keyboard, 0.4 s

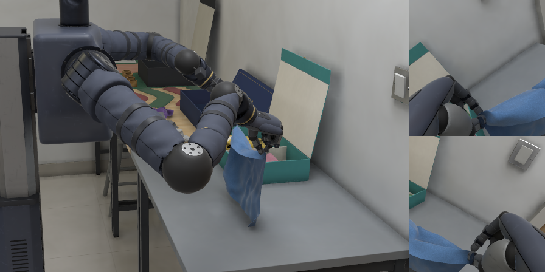R 163 517 1500, 7 95 32, 93 -18 33, 0, tips 16 40 123, 17 55 124, 7 44 65, -10 42 58, -22 41 53. L 102 516 1733, 20 98 -9, -97 18 -17, 0, tips 16 -40 123, 16 -55 124, 7 -45 65, -10 -42 58, -21 -41 53. Base. Camera 1556, 1 31 95, 100 -2 0

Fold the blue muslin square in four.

R> d27 f20 w7 k1 j1 L> d26 f21 w7 j1
